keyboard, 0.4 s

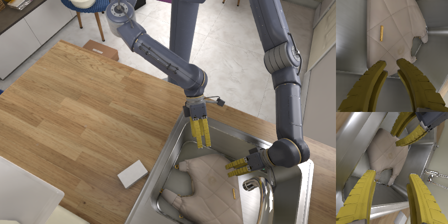R 150 728 296, 20 72 -67, 5 -69 -72, 79. L 284 815 205, -53 85 -5, -83 -52 -21, 25. Camera 1656, 3 87 50, 100 -3 0

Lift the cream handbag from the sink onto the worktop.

R> x1 L> f13 s11 k8 e5 l6 z61
